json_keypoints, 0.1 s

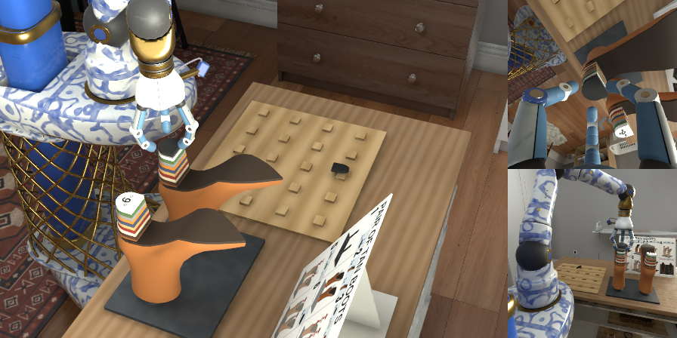R 363 -300 281, 1 0 -100, 44 -90 0, 48, tips 0 -32 146, 27 16 146, -28 16 146. Base. Camera 882 -1193 1100, -27 70 -66, 94 35 -2
{"arm": {"points": [361.5, -300.7, 400.5, 348.0, -270.1, 280.4, 378.0, -330.7, 280.7], "thumb": [0.0, -32.1, 146.2], "index": [27.3, 15.8, 146.1], "middle": [-27.6, 15.6, 146.0]}, "base": [0.0, 0.0, 0.000]}

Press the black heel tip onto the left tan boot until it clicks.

{"arm": {"points": [364.0, -300.5, 400.2, 352.1, -273.2, 280.1, 378.9, -327.2, 280.4], "thumb": [0.0, -28.1, 146.2], "index": [24.3, 13.8, 146.1], "middle": [-24.6, 13.7, 146.0]}}
